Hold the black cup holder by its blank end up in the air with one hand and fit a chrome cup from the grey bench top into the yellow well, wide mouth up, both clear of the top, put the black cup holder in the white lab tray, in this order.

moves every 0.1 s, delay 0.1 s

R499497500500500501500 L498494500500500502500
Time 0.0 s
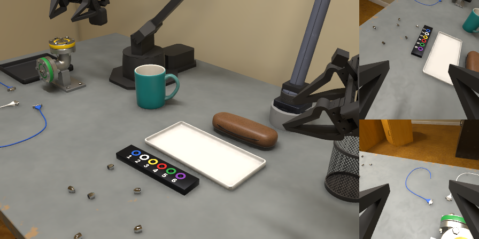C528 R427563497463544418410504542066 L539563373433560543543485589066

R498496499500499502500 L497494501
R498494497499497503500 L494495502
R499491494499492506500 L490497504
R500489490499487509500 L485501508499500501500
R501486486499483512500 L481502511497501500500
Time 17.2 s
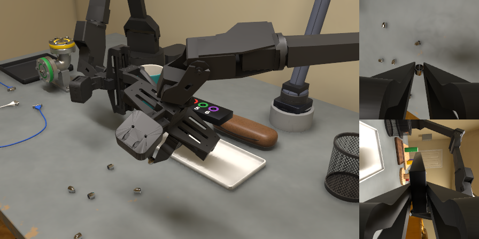C528 R490582430577504436500400494013 L490588382473591531582539458009

L505456522523491497500
L506459522522492496500
L505464522521493495500
L505470522521494494500
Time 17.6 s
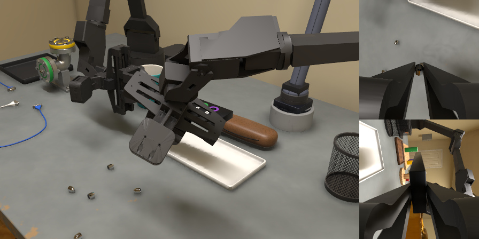C528 R490582430577504436500400494013 L492583389477584549590538477009

L506476522521494492500
L507480522521495490500
L509483522521495488500
L509483523521496488500
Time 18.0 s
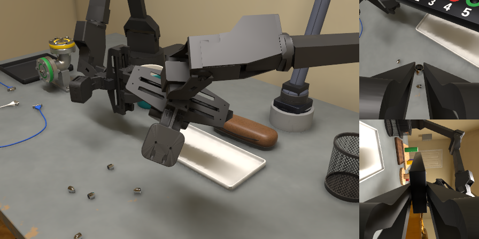C528 R490582430577504436500400494013 L495579396482574565595531492009

L509481524521497488500
L510481526521498487500
L510482527521499486500
L510482528521499486500
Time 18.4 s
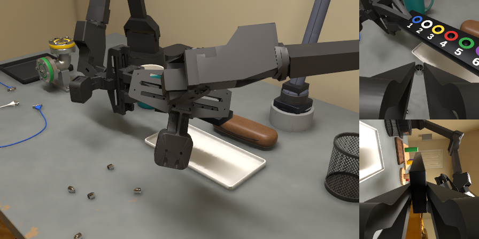C528 R490582430577504436500400494013 L497575404489560580599517501009

L511481531520501487500
L511479536518503490500
L511482537514505493500
L509489535509505496500
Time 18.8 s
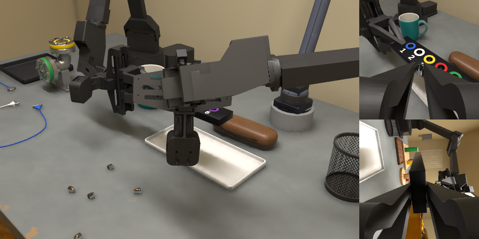C528 R490582430577504436500400494013 L500571411496545589600503503009

L506493527505505499500
L502495516
L500494507
L498492502
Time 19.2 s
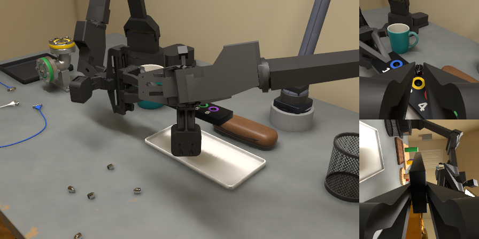C528 R490582430577504436500400494013 L503572421503539592600497498009

L498490501501500502500
L498490501
hold
L499492501
L499495501501500502500
L499498500502499502500
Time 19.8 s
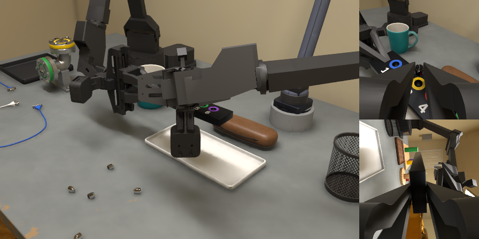C528 R490582430577504436500400494013 L502573421503539592600497498009

L499502498503499503500
L499504497
L499504497503500503500
L498502498
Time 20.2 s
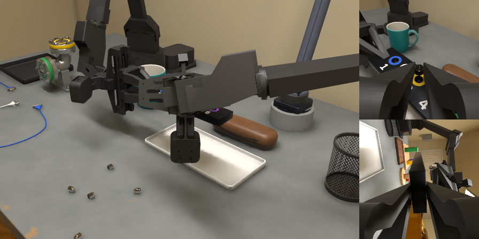C528 R490582430577504436500400494013 L503575420502537593600499498009

L498501499
L499498500
L499496500
hold
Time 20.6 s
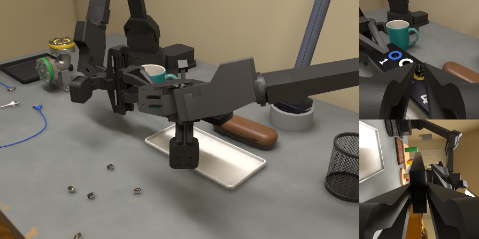C528 R490582430577504436500400494013 L502577420503537593600499497009

hold
L499495501
L500495503
L501496504
L501496505
L501496505
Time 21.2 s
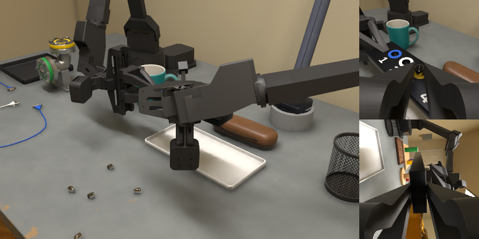C528 R490582430577504436500400494013 L503578421503537593600499498009

L500495504
L500495503
L500495503501500501511
hold
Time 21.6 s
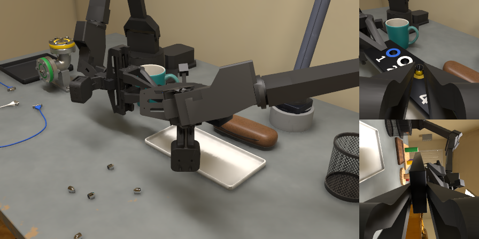C528 R490582430577504436500400494013 L503579421502537593600499498009

hold
hold
L500493502
L500487502501500502500
L500480502501500503500
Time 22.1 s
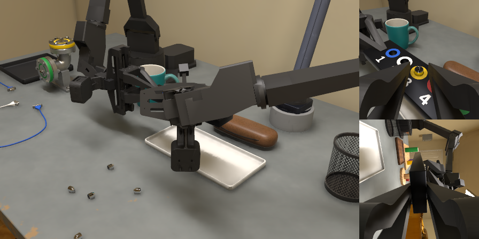C528 R490582430577504436500400494013 L503579421502537593600499498020

L501473501499498503500
L502467500496496502500
R500493498497500500500 L503464499492491501500
L503465499488488500500
L502470499486485499500
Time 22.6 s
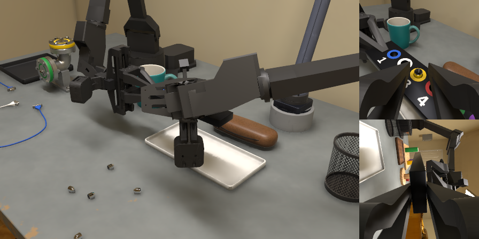C528 R490582431577504436500400494013 L503576421498542591600496504020

L502474499485484498500
L502476499484484498500
L503476498484484497540
L503476497484484497540
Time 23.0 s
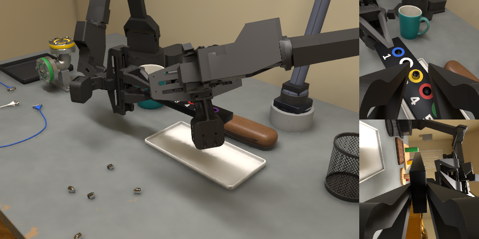C528 R490582430577504436500400494013 L503574420487558581597490523020

L503476497484484498540
L502475496484484499535
L502473496484484500500
L504474495484484499500
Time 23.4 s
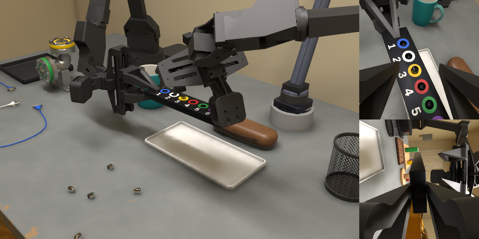C528 R490582430577504436500400494013 L504573419480571568591488540049

L505476494483485499500
L504480494484485499500
L503484494484486498500
L502489495484486497500
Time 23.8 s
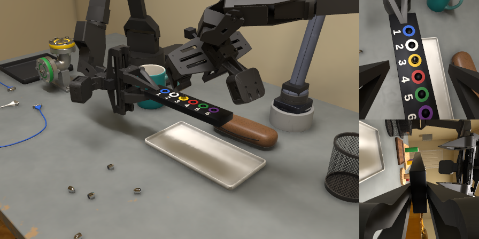C528 R490582430577504436500400494013 L506573417476584548581490558066

L501492495485486497500
L502493496487488498500
L503494496489490499500
L503494497
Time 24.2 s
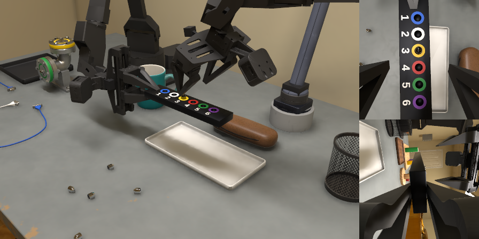C528 R490582430577504436500400494013 L507574415476593527568496573066

L502497498
L500497499
L500497499
hold
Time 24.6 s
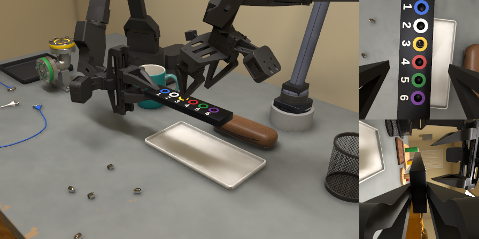C528 R490582430577504436500400494013 L508576414476594522566499575066

hold
hold
hold
L499494500501500502500
L499499499500500501500
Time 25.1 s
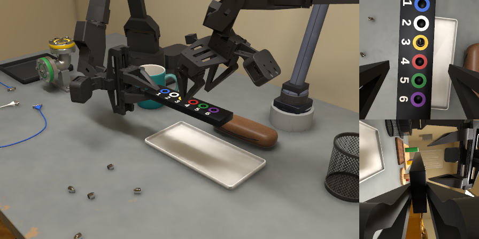C528 R490582430577504436500400494013 L508577414476595522566499575066

L497503497500499501500
L495507495500498501500
L494510495
L495510495500498501500
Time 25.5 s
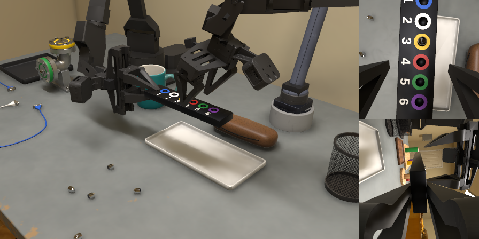C528 R490582430577504436500400494013 L508580414476595522565499576066

L497507497500498501500
L498503499
L498500499
hold
